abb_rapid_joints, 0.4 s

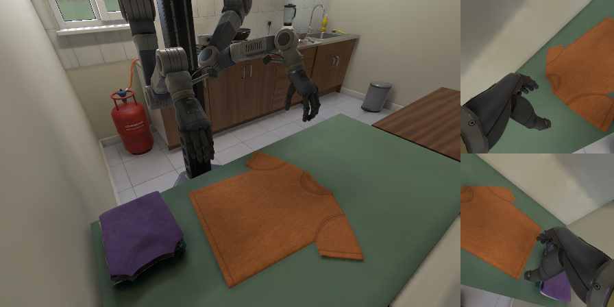R joints 12 21 -9 102 2 -86 3, 526 -232 1004, -1 0 -100, 100 -8 -1, 80, tips 15 3 125, 21 98 126, 4 98 126, -12 97 122, -27 95 107. L joints -57 52 75 96 -32 -74 -34, 548 134 1012, 0 1 -100, -100 8 0, 79, tips 15 0 125, 21 -92 126, 4 -96 125, -12 -95 122, -27 -93 108. Torso joints 700. Base. Camera 983 -431 1354, -66 43 -61, 56 83 -2
T_ROB_R: MoveAbsJ [11.9,21.5,-9.0,101.5,1.8,-86.0,2.9], vmax, fine, tool0;
T_ROB_R: g_MoveTo 79.9;
T_ROB_R: Set_thumb [15.3,3.3,125.1];
T_ROB_R: Set_index [20.9,98.0,126.4];
T_ROB_R: Set_middle [4.3,98.4,125.6];
T_ROB_R: Set_ring [-12.4,97.1,121.6];
T_ROB_R: Set_little [-27.5,95.1,106.9];
T_ROB_L: MoveAbsJ [-56.7,51.5,75.2,96.0,-31.8,-74.1,-33.7], vmax, fine, tool0;
T_ROB_L: g_MoveTo 79.3;
T_ROB_L: Set_thumb [15.4,0.3,124.7];
T_ROB_L: Set_index [20.7,-92.1,125.9];
T_ROB_L: Set_middle [4.1,-96.0,125.2];
T_ROB_L: Set_ring [-12.4,-94.5,121.5];
T_ROB_L: Set_little [-27.4,-92.9,107.8];
Set_torso [699.9];
Set_base [0.0,0.0,0.0];

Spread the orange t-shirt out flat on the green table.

T_ROB_R: MoveAbsJ [14.2,19.2,-7.6,92.3,2.2,-74.2,0.9], vmax, fine, tool0;
T_ROB_R: g_MoveTo 68.4;
T_ROB_R: Set_thumb [15.3,6.2,124.8];
T_ROB_R: Set_index [20.7,90.9,126.1];
T_ROB_R: Set_middle [4.3,87.4,125.6];
T_ROB_R: Set_ring [-12.3,88.1,121.6];
T_ROB_R: Set_little [-27.5,88.6,109.4];
T_ROB_L: MoveAbsJ [-53.0,49.4,76.5,81.7,-28.8,-62.5,-32.7], vmax, fine, tool0;
T_ROB_L: g_MoveTo 67.3;
T_ROB_L: Set_thumb [15.5,-6.3,124.7];
T_ROB_L: Set_index [20.7,-87.5,125.5];
T_ROB_L: Set_middle [4.2,-87.9,125.2];
T_ROB_L: Set_ring [-12.4,-87.7,121.5];
T_ROB_L: Set_little [-27.5,-88.7,109.3];
Set_torso [700.8];
